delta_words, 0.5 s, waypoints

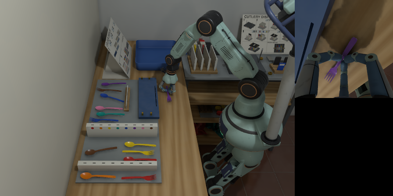R 157 1112 1375, -5 100 1, 100 5 5, 5, tips 0 -14 132, 7 5 130, -8 5 130. Base. Camera 1973, 1 65 76, 100 -2 0

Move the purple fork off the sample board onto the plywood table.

R left 1 down 7 tipaway 0 close 5t500503498i499498499m502498499 B500500500
